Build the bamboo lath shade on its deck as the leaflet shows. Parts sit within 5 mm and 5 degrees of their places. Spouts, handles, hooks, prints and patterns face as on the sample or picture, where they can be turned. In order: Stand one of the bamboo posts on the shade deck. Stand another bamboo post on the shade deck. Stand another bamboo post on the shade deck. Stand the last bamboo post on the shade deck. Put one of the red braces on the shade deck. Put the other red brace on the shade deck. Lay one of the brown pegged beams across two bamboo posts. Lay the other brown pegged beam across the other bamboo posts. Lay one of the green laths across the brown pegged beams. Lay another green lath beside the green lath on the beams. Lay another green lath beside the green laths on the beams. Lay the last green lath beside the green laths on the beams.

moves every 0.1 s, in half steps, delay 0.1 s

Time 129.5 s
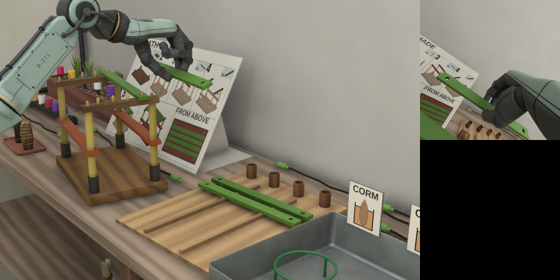C519 R475568588538590521579456543019t519537648i531574650m508575649r487551568e382583515

R408486552487506527500
R407500550488504525500
R408514549490502521500
R416522545491502517500
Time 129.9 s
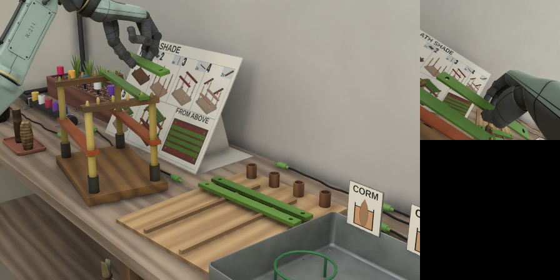C519 R457566597524596513586473543019t519537648i531574650m508575649r487551568e381579524

R436528534494502511500
R458524523496502507500
R480516511
hold
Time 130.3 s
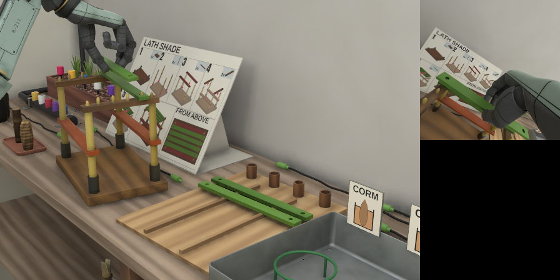C519 R441572605516598507589482542019t520537648i531574650m508575649r487551568e376579529

R500500500
hold
R499502499
R499514499
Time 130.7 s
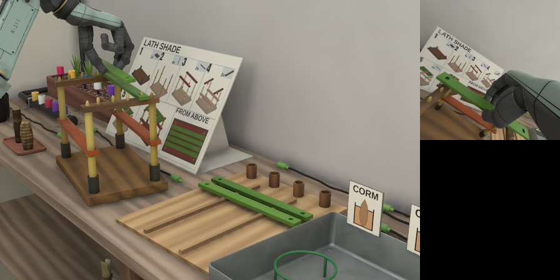C519 R441572605516598507589483542019t519537648i531574650m508575649r487551568e376579529

R497526497
R497528497
R499524499501500501500
R499522499
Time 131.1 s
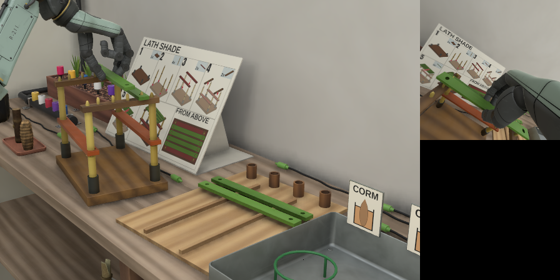C519 R440576605516599507589483542019t519537648i531574650m508575649r487551568e375580526

R499518499
hold
R500502500
hold
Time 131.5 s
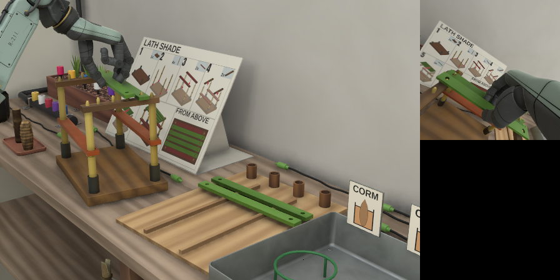C519 R440580605515599508589483542019t519537648i531574650m508575649r487551568e374581524

hold
R496504498505500487500t501509498i499495499m500496499
R493506498509498478500t500501500i500499500m500499500
R493502498506498483500t500499500i500501500m500501500
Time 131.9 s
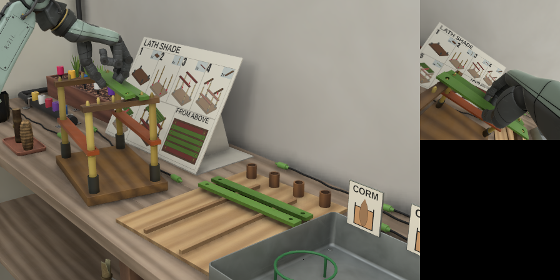C519 R440580605523597511587474542020t519536649i531575650m508575650r487551568e370584520

hold
R501502501t500500499i500501500m500501500
Rt500499500i500501500m500501500
Rt500496500i500506500m500505500r500500501
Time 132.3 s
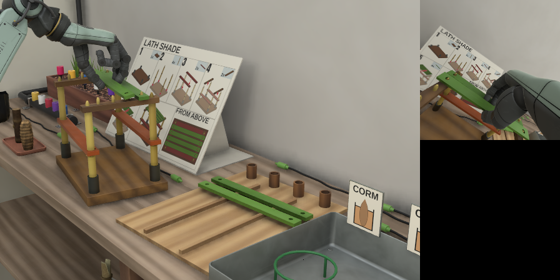C519 R440580605526596512586472542023t519534649i531576650m508577650r487551568e369584519

Rt500495500i500507500r500498505
R499498499t500497500r500499506
Ri500501500r500499506
R500500500r500499506
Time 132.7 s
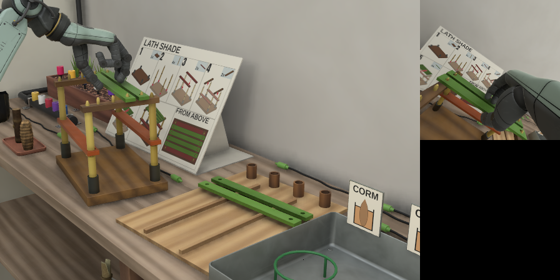C519 R440580605526596512586472542033t519530649i531583650m508581650r487550573e369584519

Rr500499505
Rr500499504
hold
R500488500
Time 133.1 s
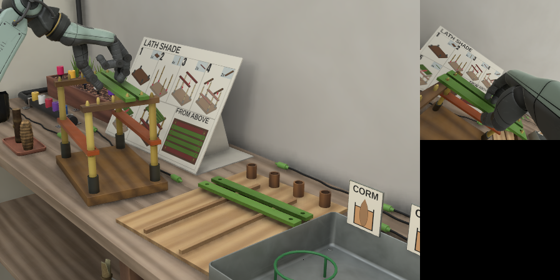C519 R439580605526596512586472542033t519530649i531582650m508581650r487548579e369584519

R500468500
R507458493501500499500
R522464482
R540470467502498496500
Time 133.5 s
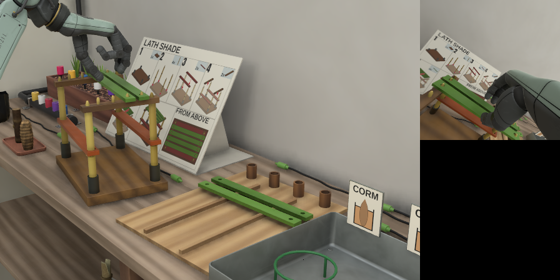C519 R442573603526596513586471541033t519530649i531582650m508581650r487548579e371583521

R558474450504496493500
R571480438506496489500
R576484435507496485500
R576494435509496480500
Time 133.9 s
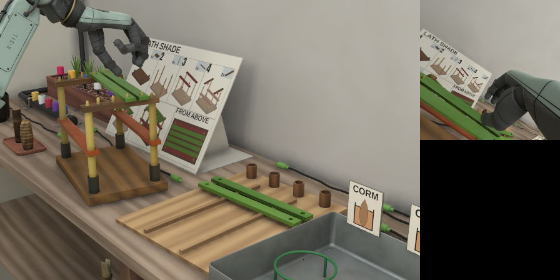C519 R454569593532593517583464543033t519530649i531582650m508581650r487548579e374584517

R576506435510494479500
R576516438512492480500
R576528441510492485500
R576542447504492490500
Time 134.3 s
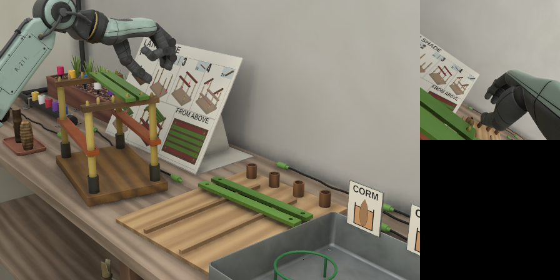C519 R472570579543586526575450544033t519530649i531582650m508581650r487548579e373587505

R573554452500490497500
R570564458497490503500
R564572463493490510500
R560576467488490517500
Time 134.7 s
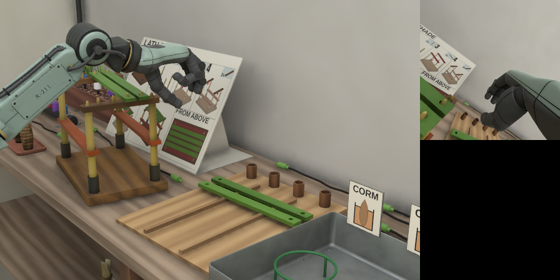C519 R489585568539587528571452551033t519530649i531582650m508581650r487548579e378587500

R559578472485490519500
R557580473484492521500
R556580474483494522500
R554580473483494519500
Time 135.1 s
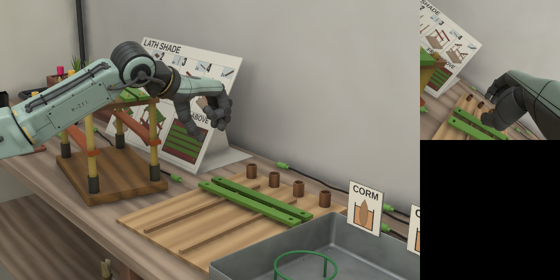C519 R500601562525595521573467560033t519530649i531582650m508581650r487548579e388584501

R556578472484494515500
R554576470486496514500
R553572471488498511500
R546562473493498507500
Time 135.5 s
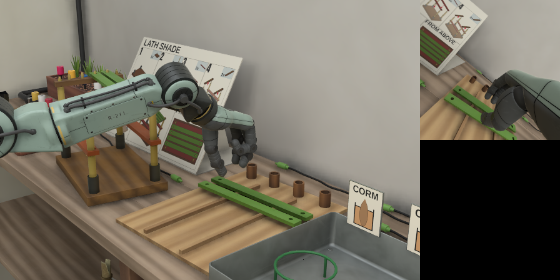C519 R512618556512599511574484566033t519530649i531582650m508581650r487548579e402577502

R533546480496498504500
R520526486
R507510496
hold
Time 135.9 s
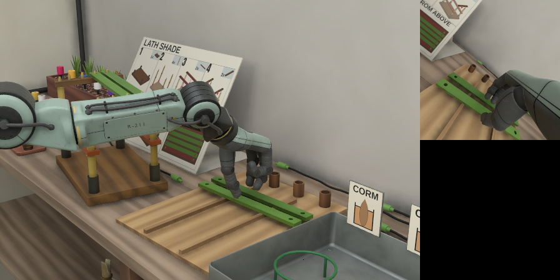C519 R518627552508599508573488567033t519530649i531582650m508581650r487548579e411571502

hold
hold
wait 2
R501500501
hold
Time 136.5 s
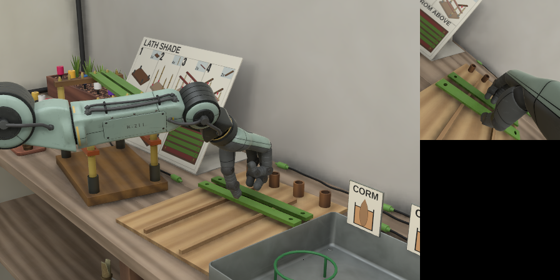C519 R518627552509599508573488567033t519530649i531582650m508581650r487548579e411571502

hold
hold
R499510499
R499520499
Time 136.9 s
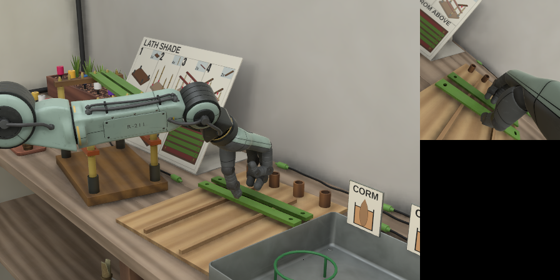C519 R518628552509599508573488567033t519530649i531582650m508581650r487548579e411571502

R497524497
R497522497
R496522496
R496520496
